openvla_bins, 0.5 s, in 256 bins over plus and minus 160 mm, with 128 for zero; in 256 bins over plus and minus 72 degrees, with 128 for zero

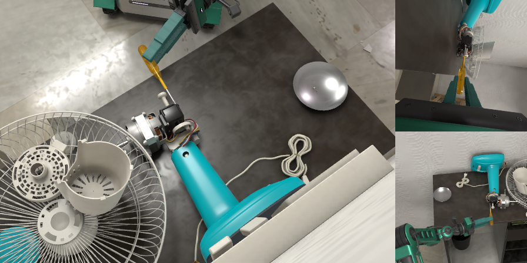R -100 -161 966, -59 80 -12, -13 -25 -96, 19. Camera 901, 0 -35 -94

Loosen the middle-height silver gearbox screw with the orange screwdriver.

128 128 128 124 121 131 0
